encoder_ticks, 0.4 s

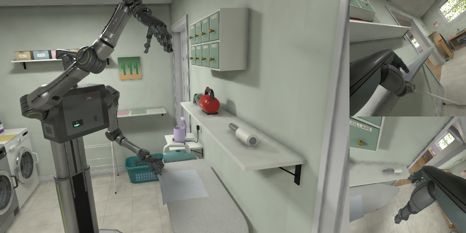R joints 122 7 33 14 -114 26, 708 42 1733, 0 0 -100, 100 0 0, 114, tips 18 -13 147, 25 124 148, 5 125 149, -15 125 145, -33 123 122. L joints -30 21 100 135 -26 -119, 384 358 879, 67 -22 -71, -68 22 -70, 24, tips 18 -27 148, 18 -84 149, 7 -52 88, -12 -48 79, -26 -47 71. Torso joints 932. Camera 1395 -790 1710, -57 78 -26, 81 58 -5
3437,2127,2424,2202,752,2349,114,18,-13,147,25,124,148,5,125,149,-15,125,145,-33,123,122,1703,2284,3181,3584,1752,690,24,18,-27,148,18,-84,149,7,-52,88,-12,-48,79,-26,-47,71,932

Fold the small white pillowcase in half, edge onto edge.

3437,2127,2424,2202,752,2349,114,18,-13,147,25,124,148,5,125,149,-15,125,145,-33,123,122,1706,2284,3188,3570,1758,706,14,18,-33,148,18,-76,149,7,-52,89,-12,-48,79,-25,-46,70,932
